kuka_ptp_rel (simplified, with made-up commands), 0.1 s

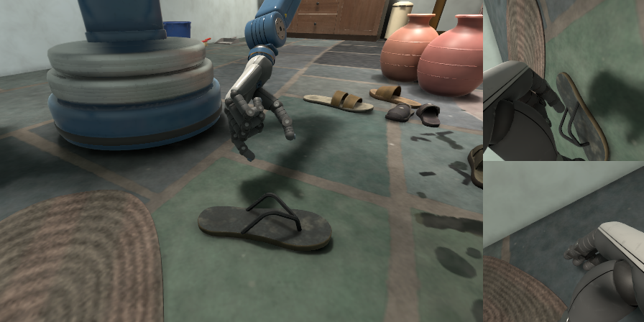R joints -37 21 0 107 -30 -31 148, 453 -426 199, 77 32 -55, 17 -93 -31, 136, tips 21 -16 175, 30 149 177, 6 149 178, -18 150 173, -40 147 146. L joints 19 43 -66 90 20 -20 -55, 622 207 133, 75 15 -64, 11 94 34, 55, tips 21 -14 177, 21 -118 178, 9 -62 106, -15 -57 94, -30 -55 84. Torso joints 13. Camera 1064 -73 398, -77 37 -52, 43 90 -1

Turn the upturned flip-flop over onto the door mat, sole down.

L: PTP_REL {A1 -1.59, A2 -2.21, A3 3.22, A4 -0.72, A5 -1.73, A6 -1.40, A7 2.49}
L: GRIP(53.6)
